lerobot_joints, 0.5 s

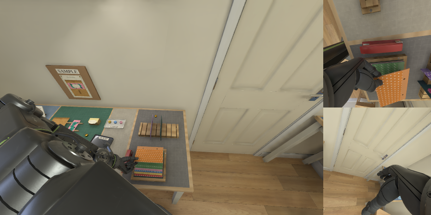R joints 30 115 -8 116 107 -66 23, 404 -400 543, 0 0 -100, 100 0 0, 81, tips 13 -10 103, 18 89 104, 3 90 105, -11 90 102, -24 88 86. L joints 14 86 -90 121 -53 -17 -60, 261 291 84, 83 -47 -30, 37 6 93, 0, tips 13 -35 103, 20 -42 106, 5 -43 104, -8 -35 48, -18 -34 43. Torso joints 868. Base. Head 33 46. Camera 119 44 740, 58 38 -72, 54 -84 0
{"right_j1.pos": 30.3, "right_j2.pos": 114.7, "right_j3.pos": -8.0, "right_j4.pos": 116.3, "right_j5.pos": 106.9, "right_j6.pos": -66.4, "right_j7.pos": 22.5, "right_grip.pos": 100, "right_thumb_x.pos": 12.5, "right_thumb_y.pos": -10.4, "right_thumb_z.pos": 103.3, "right_index_x.pos": 17.8, "right_index_y.pos": 89.0, "right_index_z.pos": 104.3, "right_middle_x.pos": 3.3, "right_middle_y.pos": 89.6, "right_middle_z.pos": 105.3, "right_ring_x.pos": -10.5, "right_ring_y.pos": 89.9, "right_ring_z.pos": 102.2, "right_little_x.pos": -23.7, "right_little_y.pos": 87.8, "right_little_z.pos": 85.8, "left_j1.pos": 14.0, "left_j2.pos": 85.5, "left_j3.pos": -89.8, "left_j4.pos": 121.0, "left_j5.pos": -52.9, "left_j6.pos": -16.9, "left_j7.pos": -59.9, "left_grip.pos": 0, "left_thumb_x.pos": 12.8, "left_thumb_y.pos": -34.9, "left_thumb_z.pos": 103.2, "left_index_x.pos": 20.3, "left_index_y.pos": -42.3, "left_index_z.pos": 105.5, "left_middle_x.pos": 5.5, "left_middle_y.pos": -43.1, "left_middle_z.pos": 104.4, "left_ring_x.pos": -8.2, "left_ring_y.pos": -34.5, "left_ring_z.pos": 47.7, "left_little_x.pos": -18.1, "left_little_y.pos": -34.1, "left_little_z.pos": 43.3, "t1.pos": 868.2, "forward.pos": 0.0, "left.pos": 0.0, "turn_left.pos": 0.0, "pan.pos": 32.8, "tilt.pos": 46.0}

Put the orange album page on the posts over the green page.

{"right_j1.pos": 30.2, "right_j2.pos": 114.7, "right_j3.pos": -8.0, "right_j4.pos": 116.3, "right_j5.pos": 106.9, "right_j6.pos": -66.4, "right_j7.pos": 22.5, "right_grip.pos": 100, "right_thumb_x.pos": 12.5, "right_thumb_y.pos": -10.3, "right_thumb_z.pos": 103.3, "right_index_x.pos": 17.8, "right_index_y.pos": 89.0, "right_index_z.pos": 104.3, "right_middle_x.pos": 3.3, "right_middle_y.pos": 89.6, "right_middle_z.pos": 105.3, "right_ring_x.pos": -10.6, "right_ring_y.pos": 89.9, "right_ring_z.pos": 102.2, "right_little_x.pos": -23.7, "right_little_y.pos": 87.8, "right_little_z.pos": 85.8, "left_j1.pos": 14.3, "left_j2.pos": 84.2, "left_j3.pos": -88.7, "left_j4.pos": 118.0, "left_j5.pos": -54.6, "left_j6.pos": -11.6, "left_j7.pos": -55.5, "left_grip.pos": 0, "left_thumb_x.pos": 20.1, "left_thumb_y.pos": -72.7, "left_thumb_z.pos": 75.3, "left_index_x.pos": 12.7, "left_index_y.pos": -19.5, "left_index_z.pos": 92.2, "left_middle_x.pos": 3.6, "left_middle_y.pos": -23.3, "left_middle_z.pos": 90.7, "left_ring_x.pos": -8.3, "left_ring_y.pos": -34.2, "left_ring_z.pos": 48.3, "left_little_x.pos": -17.9, "left_little_y.pos": -34.1, "left_little_z.pos": 43.3, "t1.pos": 868.2, "forward.pos": 0.0, "left.pos": 0.1, "turn_left.pos": 0.0, "pan.pos": 32.8, "tilt.pos": 46.0}
